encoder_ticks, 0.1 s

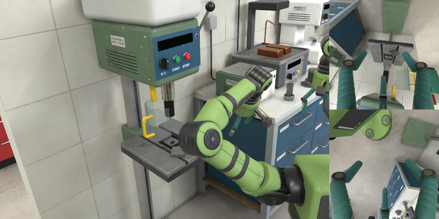R joints 156 13 -100 85 -26 101 -107, 287 0 251, 0 0 -100, 0 100 0, 102. L joints 25 135 29 125 -50 91 -64, 297 291 217, 43 23 -87, -88 30 -36, 88. Torso joints 619. Camera -647 438 727, 90 9 -43, 6 -100 -7
3823,2194,907,3018,1747,3202,833,102,2334,3580,2375,3476,1484,3083,1325,88,619

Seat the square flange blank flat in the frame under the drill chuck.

3823,2193,907,3014,1748,3205,832,102,2304,3589,2352,3524,1374,3042,1570,88,617
